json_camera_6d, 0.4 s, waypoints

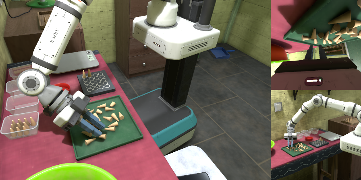R -111 119 587, 72 63 28, 22 -60 77, 19. Base. Camera 506, 4 -78 -62
{"arm": {"position": [-0.111, 0.119, 0.587], "rotation": [-0.653, 0.494, 0.574, 0.223, -0.599, 0.769], "gripper": 0.019}, "base": [0.000, 0.000, 0.000]}

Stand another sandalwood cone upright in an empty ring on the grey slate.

{"arm": {"position": [-0.111, 0.136, 0.601], "rotation": [-0.648, 0.495, 0.579, 0.225, -0.602, 0.766], "gripper": 0.019}, "base": [0.000, 0.000, 0.000]}
